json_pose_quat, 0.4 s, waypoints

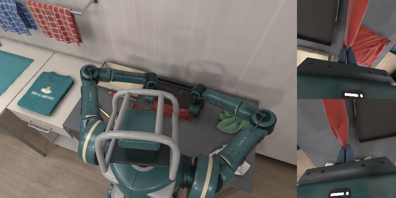R 448 -126 136, 1 -1 -100, 100 1 1, 4. L 443 117 137, 1 0 -100, -100 -3 -1, 5. Base. Camera -156 -101 1122, 52 21 -83, 34 -94 -3
{"right": {"position": [0.448, -0.126, 0.136], "rotation": [0.008, 0.702, 0.712, 0.001], "gripper": 0.004}, "left": {"position": [0.443, 0.117, 0.137], "rotation": [0.004, -0.716, 0.698, -0.006], "gripper": 0.005}, "base": [0.000, 0.000, 0.000]}

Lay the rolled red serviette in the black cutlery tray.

{"right": {"position": [0.605, -0.124, 0.137], "rotation": [0.065, 0.699, 0.710, 0.057], "gripper": 0.006}, "left": {"position": [0.601, 0.122, 0.139], "rotation": [0.060, -0.713, 0.695, -0.064], "gripper": 0.006}}
